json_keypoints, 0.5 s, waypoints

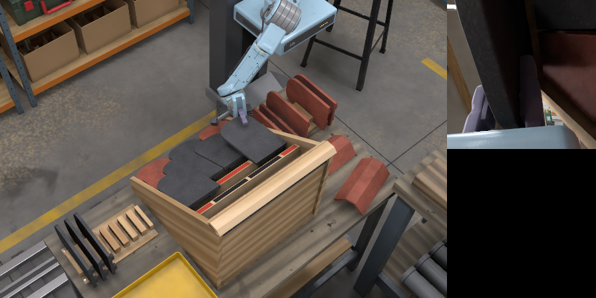R 454 -547 196, 88 -44 18, 20 0 -98, 20. Base. Camera 1312 -1404 1723, -44 39 -81, 65 76 2
{"arm": {"points": [348.7, -494.3, 175.0, 450.3, -547.5, 215.7, 458.0, -547.5, 176.7]}, "base": [0.0, 0.0, 0.000]}

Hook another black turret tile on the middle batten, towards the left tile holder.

{"arm": {"points": [320.7, -493.9, 160.7, 425.5, -548.2, 189.9, 429.1, -548.1, 150.3]}, "base": [0.0, -0.1, 0.000]}
